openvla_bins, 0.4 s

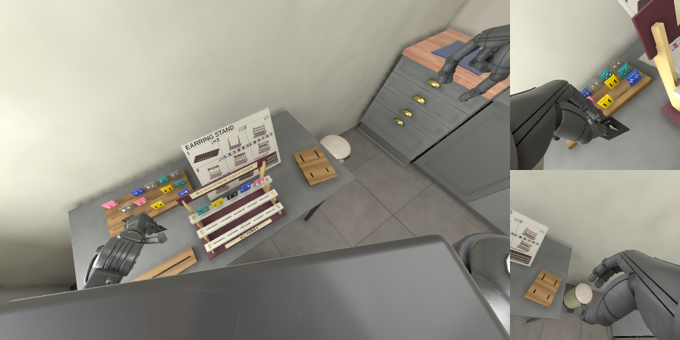R 352 -147 326, 0 51 86, -14 -85 51, 36, tips 13 15 104, 20 63 105, 5 63 105, -9 34 56, -18 32 50. L -331 186 608, 1 45 89, 48 78 -40, 0, tips 12 -32 104, 20 -42 105, 5 -44 105, -9 -34 49, -18 -34 44. Base. Camera 1576, 0 -51 -86

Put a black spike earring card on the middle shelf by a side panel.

128 128 128 128 128 128 114 128 128 128 128 128 128 128 128 128 128 128 128 128 128 128 198 134 126 134 129 124 0 128 128 128 128 128 128 128 128 128 128 128 128 128 128 128 128 128 128
